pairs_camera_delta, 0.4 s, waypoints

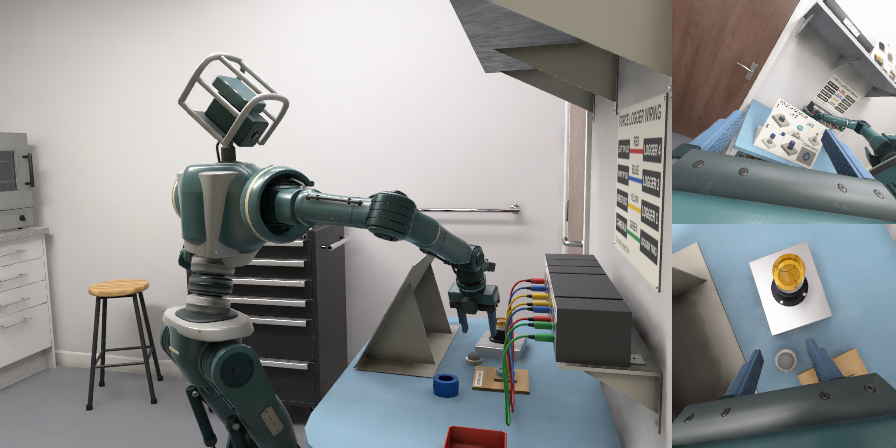R 353 259 1461, 23 87 43, 86 2 -51, 60. L -128 -103 1972, 90 10 -42, -39 -25 -89, 110. Base. Camera 528, -3 -99 -12

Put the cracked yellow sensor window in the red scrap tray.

R: position x=+44 y=-51 z=+39 rotation rx=+3.9 ry=+12.0 rz=-1.5 | L: position x=+0 y=+1 z=+0
